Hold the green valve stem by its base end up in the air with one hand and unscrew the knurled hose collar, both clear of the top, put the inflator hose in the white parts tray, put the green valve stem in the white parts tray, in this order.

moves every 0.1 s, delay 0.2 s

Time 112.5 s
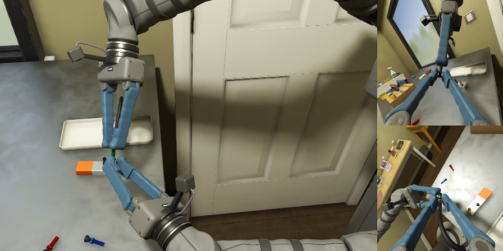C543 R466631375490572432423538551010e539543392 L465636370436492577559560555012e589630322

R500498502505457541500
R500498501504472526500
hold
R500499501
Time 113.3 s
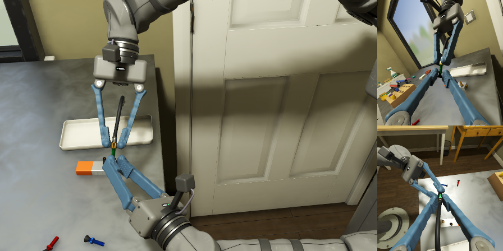C543 R466631375490572431402483496010e538538398 L465636371436492577559560555012e589630322

hold
hold
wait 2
R500500500
hold
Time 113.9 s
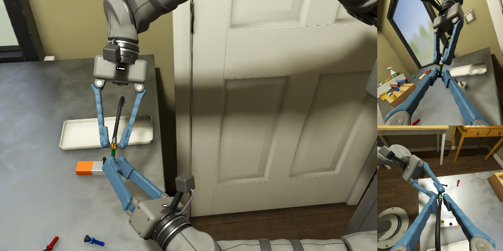C543 R466631375490572431402483495021e538538398 L465636370436493577559560555012e589630322

R500501499
hold
R500501499
R500501499500503497500
R500501499498516485500
R500501500496532470500
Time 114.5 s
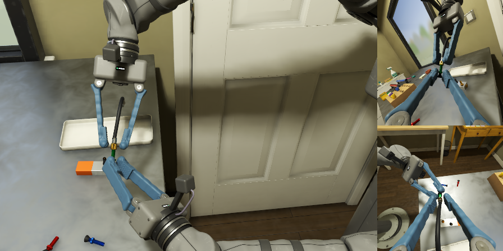C543 R466631375490572431402483496020e538538398 L465636370436493577559560555012e589630322

R500500500494544458500
R500500500493550453500
R500500499493551451500
R500500499493552451500
